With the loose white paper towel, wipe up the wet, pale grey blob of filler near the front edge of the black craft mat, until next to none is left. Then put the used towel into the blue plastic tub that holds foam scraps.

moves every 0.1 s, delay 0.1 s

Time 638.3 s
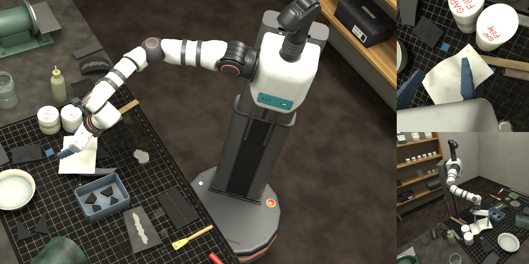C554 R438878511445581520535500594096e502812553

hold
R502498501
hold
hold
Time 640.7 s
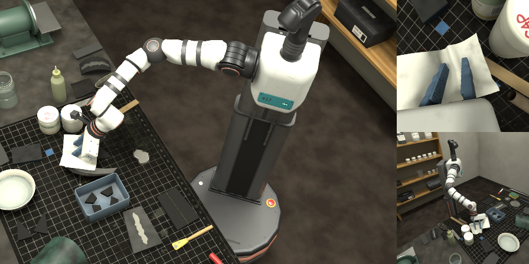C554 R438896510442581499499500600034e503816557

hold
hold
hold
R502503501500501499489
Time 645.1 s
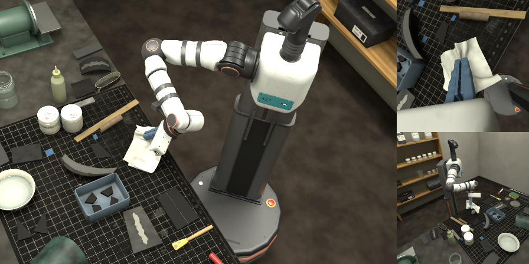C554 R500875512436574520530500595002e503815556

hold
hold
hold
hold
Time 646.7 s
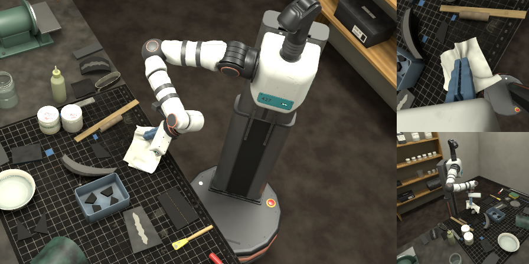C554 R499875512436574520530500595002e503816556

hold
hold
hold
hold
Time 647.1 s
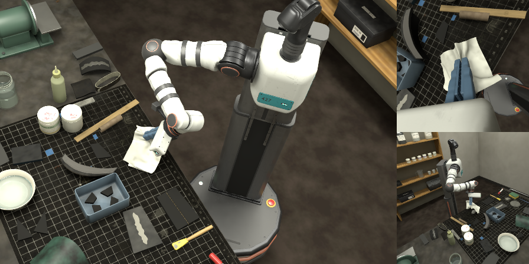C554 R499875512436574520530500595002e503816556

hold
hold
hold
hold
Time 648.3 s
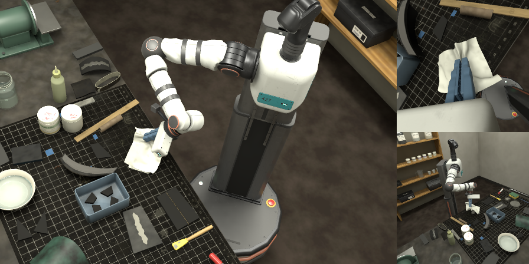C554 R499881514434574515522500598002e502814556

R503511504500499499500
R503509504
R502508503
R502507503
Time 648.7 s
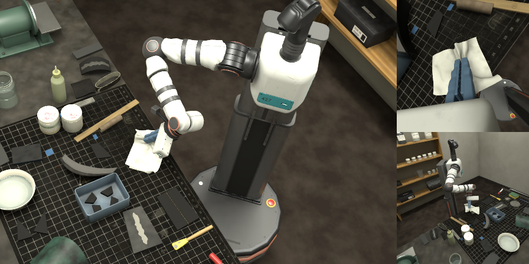C554 R500886516435575513520500598002e503816558

R502507503
R502506502
R502506502
R501505502
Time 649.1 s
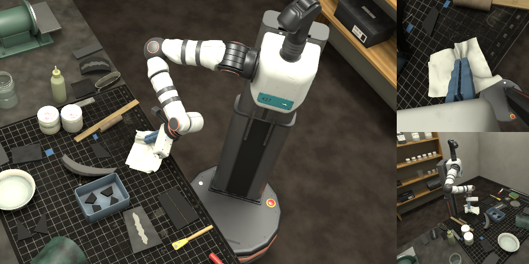C554 R500889517435575513520500598002e504818560

R501505502
R502505501
R502504501
R502504502
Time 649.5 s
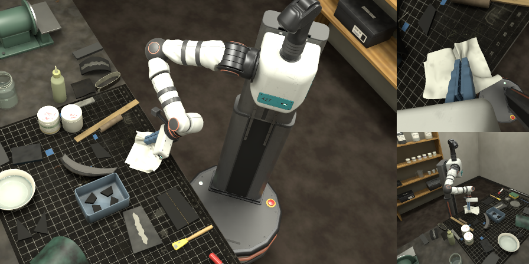C554 R500891518435575513520500598002e505821561

R501504502
R501504501
R502504501
R502504502
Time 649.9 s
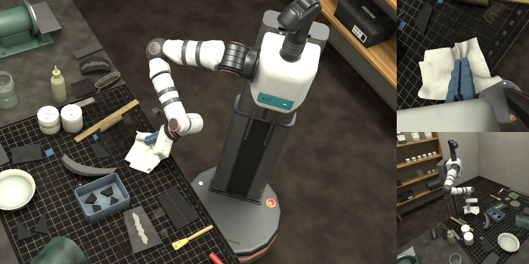C554 R500893519435575513520500598002e506822563

R502503502
R502503502
R502502502
R501498502
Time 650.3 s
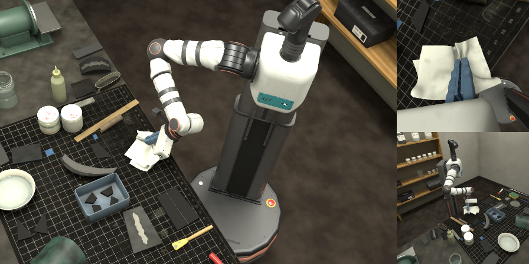C554 R501895520435575513520500598002e507823564

R501493501
R502487498
R502482494
R502478488500499500500
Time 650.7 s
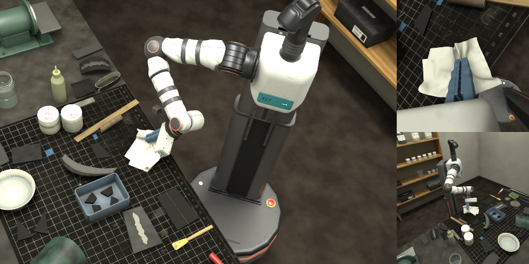C554 R501891520435575513520500598002e504818561

R503476482500498500500
R503477477500496500500
R503479473500493499500
R504483468500489497500
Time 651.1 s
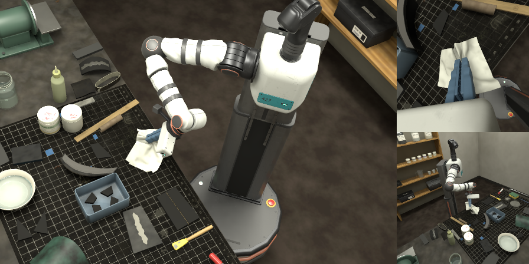C554 R502880512435575510515500599002e502813556

R504487465500486495500
R504491470500487495500
R503494477499490497500
R502497486499494499500
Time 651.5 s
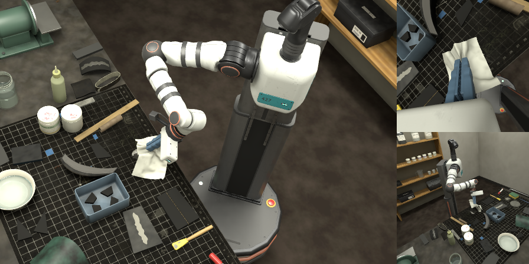C554 R503875499439579499497499600002e503817555

hold
hold
hold
hold
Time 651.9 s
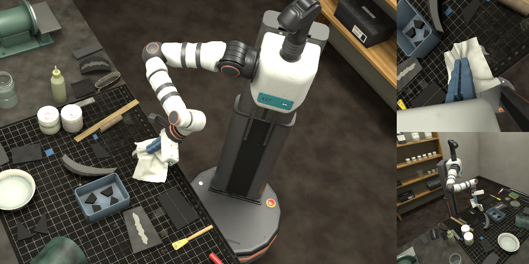C554 R503874497440580496494500600002e503819555

hold
hold
hold
R501501500
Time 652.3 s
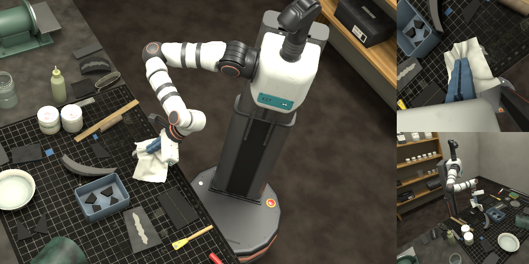C554 R503874497440580496494500600002e503819555

R497505506500502501500
R492510512500505502500
R487515517500507504500
R485518520500508505500
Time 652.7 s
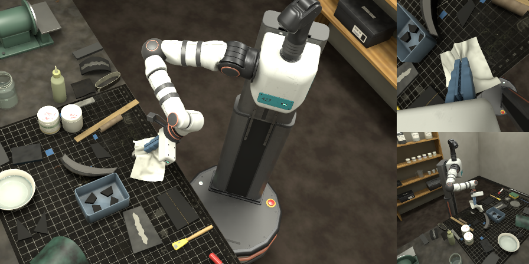C554 R500878501438578499499500600002e502815555

R487519518500506503500
R490519513
R495519505500497499500
R500517498500494497500
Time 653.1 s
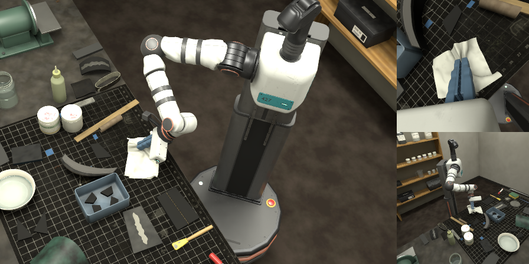C554 R494887508435576503505500600002e502811555

R502513496500495498500
R502510496500498499500
R501507497500499499500
R501505498
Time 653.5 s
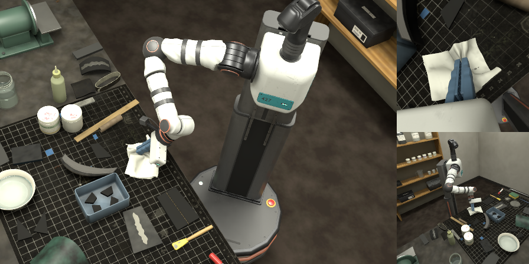C554 R494892507437578500500500600002e503816558

R501504498
R501504498
R502504499
R502503499
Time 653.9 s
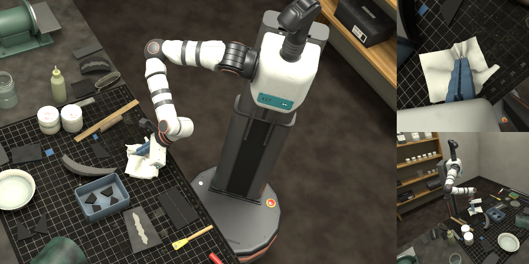C554 R494894506437578500499500600002e505820560

R501500501
R501497502
R502491501
R502484498
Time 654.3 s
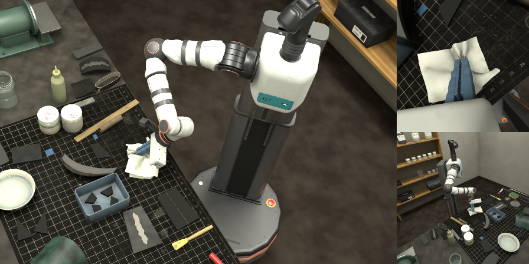C554 R494894507437578499499500600002e505819560

R503478495500503500500
R505474492500505500500
R509473488500502501500
R511474484500498502500
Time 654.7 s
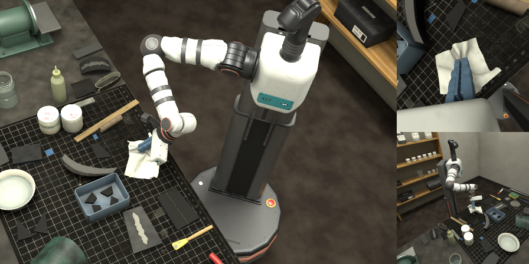C554 R495884504437578502503500600002e502810555

R510480484501494502500
R509487486501492501500
R506493491500494501500
hold
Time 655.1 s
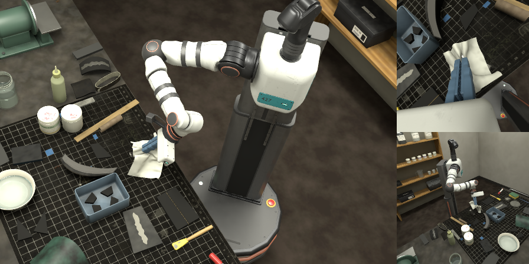C554 R499876498436577497494500600002e503817555

hold
hold
hold
hold
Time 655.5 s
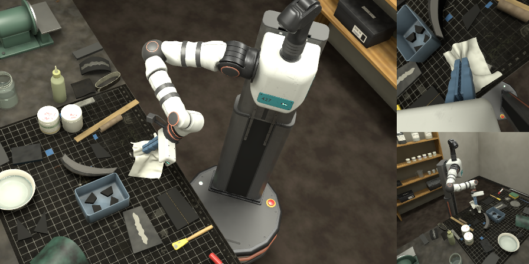C554 R499876498436577496493500600002e503817555

hold
hold
hold
hold
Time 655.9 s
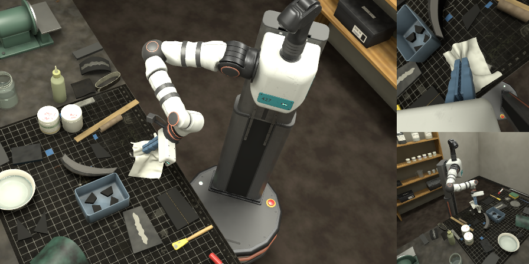C554 R499876498436577496494500600002e503817555

hold
hold
hold
R506505505500503498500
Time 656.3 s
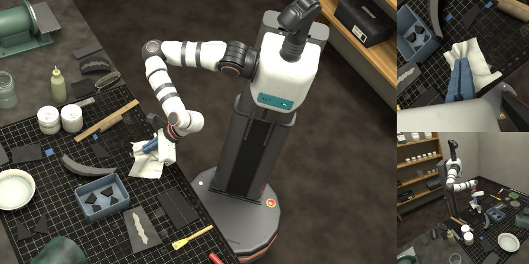C554 R499876498436577496494500600002e503817555

R512510512500507495500
R517514518500509493500
R519517521500510492500
R518519518500507491500
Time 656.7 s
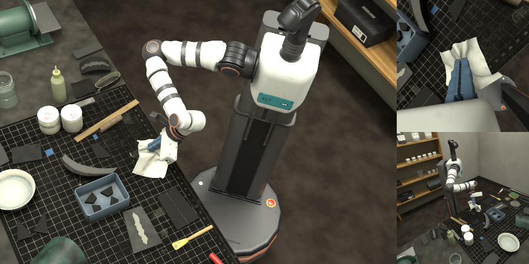C554 R505881504442581502504501600002e503817556

R515520512500502491500
R508519504501496493500
R504517497500492495500
R502513495500493498500
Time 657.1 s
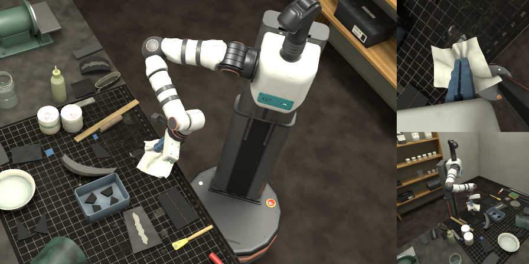C554 R509889508452588502504499600002e503814557

R501509496500496499500
R501506497
R502505498
R501504498
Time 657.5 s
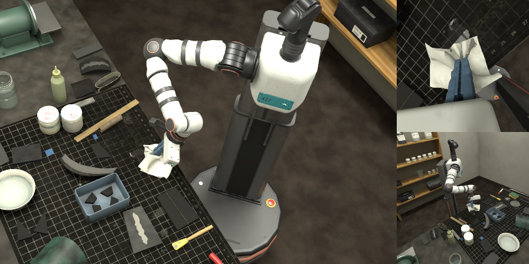C554 R509893507453588500499500600002e504818559

R501503499
R502502499
R501503499
R501503499
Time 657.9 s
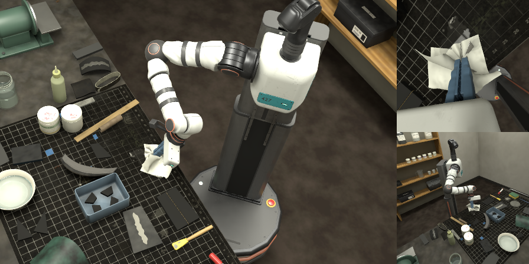C554 R509895507453588500499500600002e505821560

hold
R501498500
R500494501
R500488500500501500500
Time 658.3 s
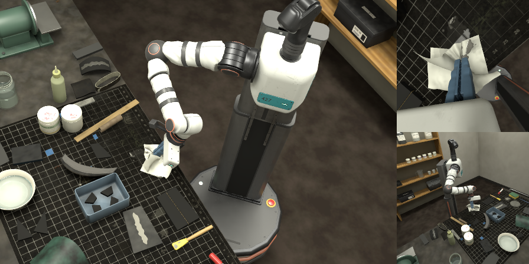C554 R509894507453588500499500600002e506822561

R498482497500503501500
R492477493500506503500
R488476490500508506500
R485479487500502509500
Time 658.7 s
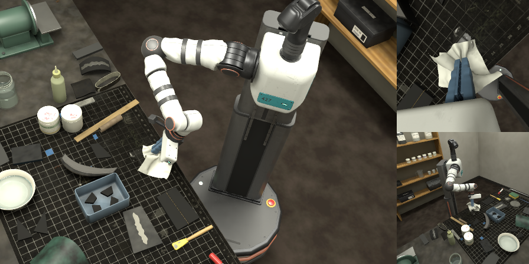C554 R507886505450587502505500600002e502813556

R484482486500494512500
R486486487500490511500
R490491489500490509500
R495495493500494505500
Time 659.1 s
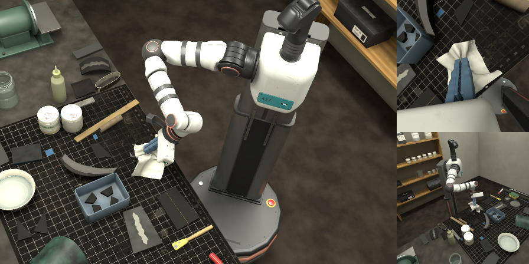C554 R500879500438578498497500600002e503817556

hold
hold
hold
hold
